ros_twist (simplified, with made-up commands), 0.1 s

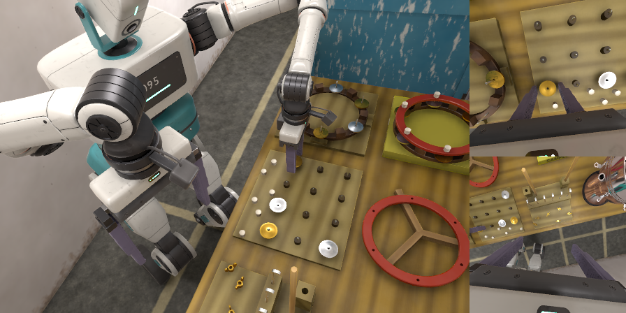R 470 -200 318, 0 0 -100, 0 -100 0, 128. L 397 222 24, 0 0 -100, 37 -93 0, 56. Base. Camera 782 -298 820, -50 41 -76, 72 69 -11

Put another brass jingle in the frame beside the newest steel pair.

right_twist: {linear: {x: 0.000, y: 0.000, z: 0.000}, angular: {x: 0.00, y: 0.00, z: 0.00}}
right_gripper: {position: 0.128}
left_twist: {linear: {x: 0.000, y: 0.000, z: 0.000}, angular: {x: 0.00, y: 0.00, z: 0.00}}
left_gripper: {position: 0.040}
cmd_vel: {linear: {x: 0.000, y: 0.000}, angular: {z: 0.00}}
